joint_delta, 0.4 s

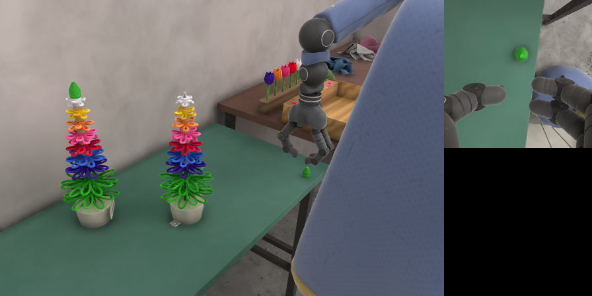R joints 113 51 -129 138 -66 -4 -23, 500 -278 85, -2 0 -100, -97 -24 2, 30, tips 0 -27 159, 15 26 161, -15 26 160. Torso joints 591. Camera -119 553 674, 67 -56 -49, -63 -78 3

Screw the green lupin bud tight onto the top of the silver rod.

R454548510482484463379499t500500500i500500500m500500500 T499
